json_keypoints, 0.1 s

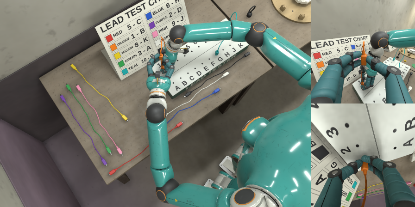R 628 -76 71, 8 26 -96, -83 56 7, 0, tips 0 -9 143, 12 4 143, -12 12 146. L 599 -14 282, 57 -81 -14, -82 -57 0, 8, tips 0 14 144, 12 -12 146, -12 -11 147. Base. Camera 267 413 1351, 21 -24 -95, -77 -63 0
{"right": {"points": [617.7, -106.5, 186.9, 636.2, -81.4, 70.5, 619.5, -70.2, 72.0], "thumb": [0.0, -8.9, 143.5], "index": [11.5, 4.3, 143.4], "middle": [-11.5, 12.5, 146.0]}, "left": {"points": [531.2, 82.8, 299.2, 587.7, -22.6, 282.1, 611.0, -6.3, 282.2], "thumb": [0.0, 14.4, 144.3], "index": [11.5, -11.6, 146.3], "middle": [-11.5, -10.6, 146.7]}, "base": [0.0, 0.0, 0.000]}

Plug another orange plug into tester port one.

{"right": {"points": [604.7, -111.2, 183.5, 634.2, -82.2, 70.4, 617.5, -71.1, 70.7], "thumb": [0.0, 9.1, 134.5], "index": [11.5, -2.7, 140.4], "middle": [-11.5, -8.5, 136.0]}, "left": {"points": [531.6, 82.9, 298.8, 591.6, -20.1, 281.7, 608.0, -8.6, 281.8], "thumb": [0.0, -0.1, 137.8], "index": [11.5, -0.7, 141.8], "middle": [-11.5, 0.9, 142.2]}, "base": [0.0, -0.1, 0.000]}
